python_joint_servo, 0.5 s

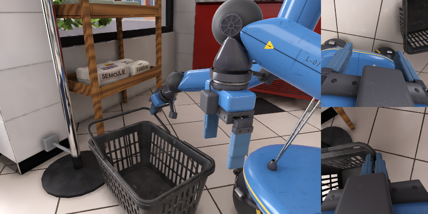R joints 39 4 75 -27 -43 41, 420 -585 299, 27 -62 -74, -92 -40 1, 10. L joints -42 11 104 0 -115 42, 386 -56 451, 0 0 -100, 0 -100 0, 94. Torso joints 259. Camera 582 275 691, -20 -90 -40, -98 22 -1
right.servo_j([0.689, 0.062, 1.309, -0.474, -0.747, 0.717])
right.gripper.move(0.010)
left.servo_j([-0.726, 0.192, 1.815, 0.000, -2.008, 0.727])
left.gripper.move(0.094)
torso.move(0.259)

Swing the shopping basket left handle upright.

right.servo_j([0.565, -0.112, 1.424, -1.086, -0.599, 1.306])
right.gripper.move(0.008)
